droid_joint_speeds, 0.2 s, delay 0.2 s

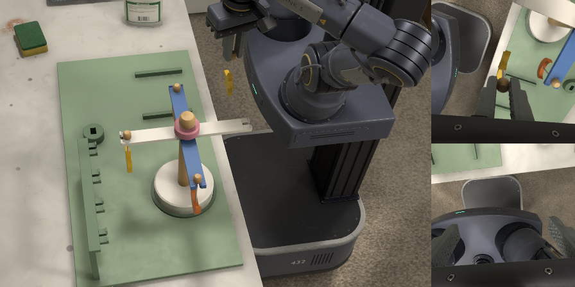R joints -46 -3 -1 105 -14 93 46, 264 -105 331, 0 0 -100, 0 -100 0, 110. L joints -89 -21 -50 107 -31 100 148, 292 221 313, 1 0 -100, 96 28 1, 15. Torso joints 455. Camera 556 1132 1216, -16 -60 -78, -98 18 7

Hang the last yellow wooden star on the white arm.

[0.00, 0.00, 0.00, -0.01, 0.00, 0.01, 0.00, 0.00, 0.73, -0.42, 0.09, 0.24, -0.33, -0.03, -0.59, 1.00, -0.004]
